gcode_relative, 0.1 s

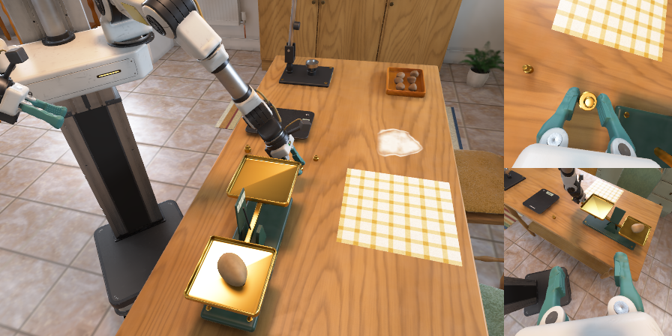R 369 -44 357, 23 73 -64, 96 -6 27, 72. L 479 464 68, 41 40 -82, 70 -71 0, 24. Camera 1091 38 719, -68 32 -66, 47 88 -6

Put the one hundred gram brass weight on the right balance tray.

T2 G91 G1 X0.5 Y-4.1 Z21.7 A0.1 B0.0 C-0.5 S0.3
